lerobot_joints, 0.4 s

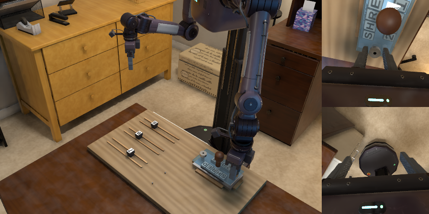R joints -2 0 -12 114 -2 -112 33, 418 -146 892, 0 0 -100, -34 -94 0, 110. L joints -50 123 -33 88 -2 23 -118, 279 622 834, 0 0 -100, -81 -59 0, 33. Torso joints 782. Base. Camera 778 1218 1656, -28 -75 -60, -94 35 1
{"right_j1.pos": -1.6, "right_j2.pos": -0.4, "right_j3.pos": -11.8, "right_j4.pos": 113.9, "right_j5.pos": -1.7, "right_j6.pos": -112.2, "right_j7.pos": 33.3, "right_grip.pos": 100, "left_j1.pos": -49.7, "left_j2.pos": 122.6, "left_j3.pos": -33.4, "left_j4.pos": 87.7, "left_j5.pos": -2.0, "left_j6.pos": 22.7, "left_j7.pos": -118.0, "left_grip.pos": 30, "t1.pos": 782.4, "forward.pos": 0.0, "left.pos": 0.0, "turn_left.pos": 0.0}

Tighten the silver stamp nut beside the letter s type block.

{"right_j1.pos": -1.6, "right_j2.pos": -0.4, "right_j3.pos": -11.8, "right_j4.pos": 113.9, "right_j5.pos": -1.7, "right_j6.pos": -112.2, "right_j7.pos": 33.3, "right_grip.pos": 100, "left_j1.pos": -38.0, "left_j2.pos": 113.6, "left_j3.pos": -31.2, "left_j4.pos": 87.3, "left_j5.pos": -18.4, "left_j6.pos": 20.6, "left_j7.pos": -79.1, "left_grip.pos": 30, "t1.pos": 782.4, "forward.pos": 0.0, "left.pos": 0.1, "turn_left.pos": 0.0}
